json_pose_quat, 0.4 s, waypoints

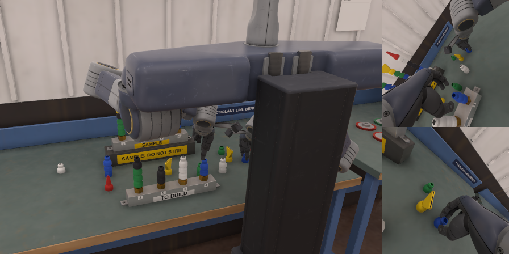R 556 -309 880, 6 -12 -99, 96 -25 8, 17, tips 15 29 125, 24 60 126, 6 61 125, -10 40 66, -22 39 59. L 423 -60 1003, 15 7 -99, -86 50 -10, 41, tips 15 -19 124, 24 -75 125, 6 -73 125, -10 -41 60, -22 -40 54. Base. Camera -546 363 1555, 86 -33 -40, -35 -94 2
{"right": {"position": [0.556, -0.309, 0.880], "rotation": [0.066, 0.790, 0.609, -0.016], "gripper": 0.017, "thumb": [0.015, 0.029, 0.125], "index": [0.024, 0.060, 0.126], "middle": [0.006, 0.061, 0.125], "ring": [-0.010, 0.040, 0.066], "little": [-0.022, 0.039, 0.059]}, "left": {"position": [0.423, -0.060, 1.003], "rotation": [0.083, -0.500, 0.862, -0.008], "gripper": 0.041, "thumb": [0.015, -0.019, 0.124], "index": [0.024, -0.075, 0.125], "middle": [0.006, -0.073, 0.125], "ring": [-0.010, -0.041, 0.060], "little": [-0.022, -0.040, 0.054]}, "base": [0.000, 0.000, 0.000]}

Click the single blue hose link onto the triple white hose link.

{"right": {"position": [0.555, -0.309, 0.880], "gripper": 0.001, "thumb": [0.016, 0.037, 0.123], "index": [0.023, 0.053, 0.124], "middle": [0.006, 0.056, 0.125], "ring": [-0.010, 0.040, 0.065], "little": [-0.021, 0.039, 0.059]}, "left": {"position": [0.463, 0.008, 1.040], "rotation": [0.079, -0.548, 0.833, -0.003], "gripper": 0.038, "thumb": [0.015, -0.020, 0.125], "index": [0.024, -0.074, 0.125], "middle": [0.006, -0.073, 0.126], "ring": [-0.010, -0.041, 0.064], "little": [-0.022, -0.040, 0.057]}}
